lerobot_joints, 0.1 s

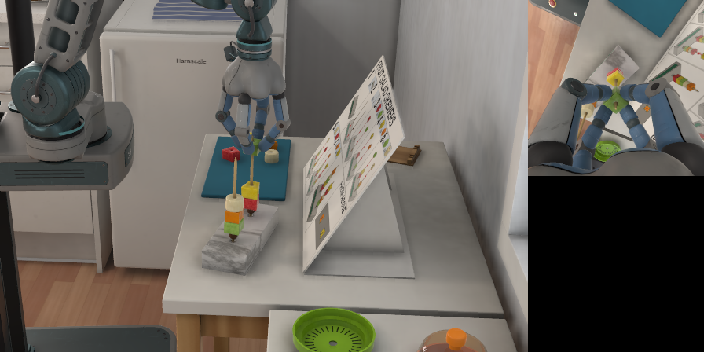R joints 92 -77 13 95 0 72 7, 418 -266 187, 0 0 -100, 93 -37 0, 22, tips 0 -21 157, 21 0 157, 0 20 157, -20 0 157. Torso joints 543. Base. Camera 337 -1705 810, 6 90 -43, 100 -6 2
{"j1.pos": 92.2, "j2.pos": -76.5, "j3.pos": 13.2, "j4.pos": 94.7, "j5.pos": -0.4, "j6.pos": 72.4, "j7.pos": 6.7, "grip.pos": 14, "thumb_x.pos": 0.0, "thumb_y.pos": -20.9, "thumb_z.pos": 156.6, "index_x.pos": 21.4, "index_y.pos": 0.0, "index_z.pos": 156.8, "middle_x.pos": 0.0, "middle_y.pos": 20.4, "middle_z.pos": 157.1, "ring_x.pos": -20.5, "ring_y.pos": 0.0, "ring_z.pos": 156.8, "t1.pos": 542.7, "forward.pos": 0.0, "left.pos": 0.0, "turn_left.pos": 0.0}

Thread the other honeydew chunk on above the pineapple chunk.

{"j1.pos": 94.3, "j2.pos": -79.0, "j3.pos": 16.1, "j4.pos": 98.2, "j5.pos": -0.4, "j6.pos": 65.8, "j7.pos": 7.1, "grip.pos": 5, "thumb_x.pos": 0.0, "thumb_y.pos": -17.0, "thumb_z.pos": 154.9, "index_x.pos": 14.7, "index_y.pos": 0.0, "index_z.pos": 153.9, "middle_x.pos": 0.0, "middle_y.pos": 13.6, "middle_z.pos": 154.1, "ring_x.pos": -14.8, "ring_y.pos": 0.0, "ring_z.pos": 154.6, "t1.pos": 542.2, "forward.pos": 0.0, "left.pos": 0.0, "turn_left.pos": 0.0}
